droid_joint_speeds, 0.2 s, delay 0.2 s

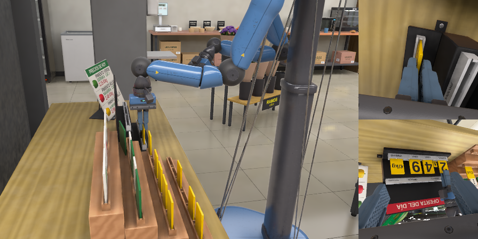R joints 1 -35 135 35 -65 -47, 345 -105 1058, 55 51 -66, -66 75 2, 94. L joints -3 15 84 0 -99 -76, 524 196 948, -1 0 -100, 98 20 -1, 9. Torso joints 840. Base. Camera 401 1322 1383, -1 -94 -34, -100 1 2

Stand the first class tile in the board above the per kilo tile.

[-0.01, 0.00, 0.00, -0.01, 0.01, 0.01, 0.00, 0.20, 0.05, 0.33, 0.00, -0.37, -0.20, 0.74, 0.000, 0.000, 0.000, 0.00]
